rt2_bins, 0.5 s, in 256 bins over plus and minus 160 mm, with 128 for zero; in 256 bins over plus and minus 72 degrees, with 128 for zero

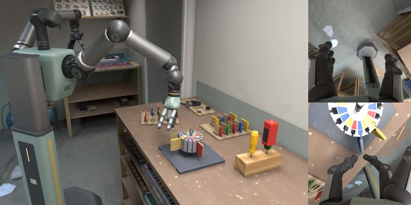R 70 -751 141, -17 0 -99, -98 4 17, 13, tips 0 -14 145, 23 104 128, 0 17 147, -23 104 128. L 606 239 375, 0 0 -100, 0 -100 0, 126, tips 0 76 145, 23 -74 147, 0 -74 147, -23 -74 147. Base. Camera -987 -1121 678, 86 38 -35, 40 -92 -1

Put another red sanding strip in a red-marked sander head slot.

0 197 196 130 128 128 92 224 128 128 128 128 128 128 128 126 128 128 128 128 128 128 128 128 128 128 0 128 128 128 128 128 128 128 128 128 128 128 128 128 128 128
